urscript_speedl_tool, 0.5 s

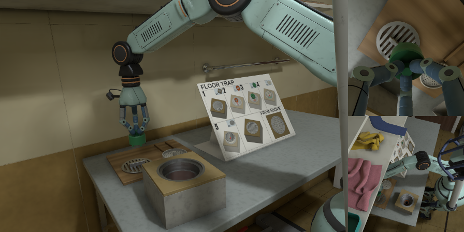R -144 233 736, -1 100 1, 79 0 62, 10, tips 0 -11 146, 12 7 146, -11 7 146. Base. Camera 369, -2 25 97, 100 6 0

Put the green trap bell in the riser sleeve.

speedl(in_tool([-0.274, -0.020, -0.056, 0.00, 0.00, -0.12]), a=5)
rq_move(255)
set_thumb([0.000, 0.000, 0.000])
set_index([0.000, 0.000, 0.000])
set_middle([0.000, 0.000, 0.000])
set_base([0.000, 0.000, 0.000])
